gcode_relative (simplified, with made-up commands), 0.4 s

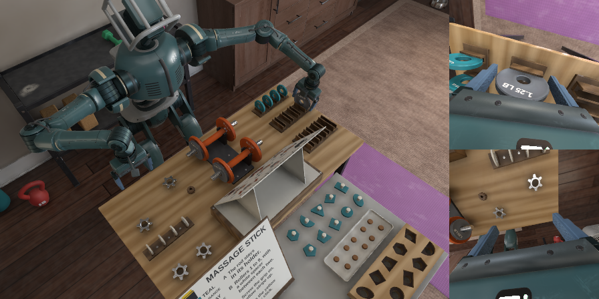R 389 -335 248, -2 0 -100, 0 -100 0, 110. L 447 555 50, -17 0 -98, 98 0 -17, 103. Base. Camera 1085 -508 1216, -46 39 -79, 67 74 -3

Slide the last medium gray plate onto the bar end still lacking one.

T2 G91 G1 X-0.3 Y0.0 Z0.1 A0.0 B0.0 C0.0 S85.7
